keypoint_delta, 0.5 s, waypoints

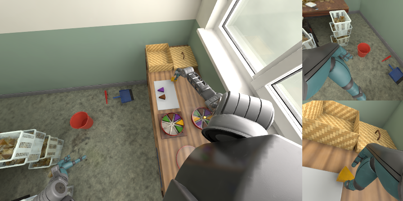R 234 840 656, -24 97 -1, 12 4 99, 27, tips 15 18 125, 15 76 126, 6 43 74, -10 41 66. L -424 679 -33, 23 81 55, 96 -28 3, 96, tips 15 12 123, 21 -106 124, 4 -106 125, -13 -107 122. Base. Camera 909, 0 90 43, 100 0 0

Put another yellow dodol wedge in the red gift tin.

R498505506504502505510502504t500500500i500500500m499500500r500500500 L500500500501500499501500499 B500500500
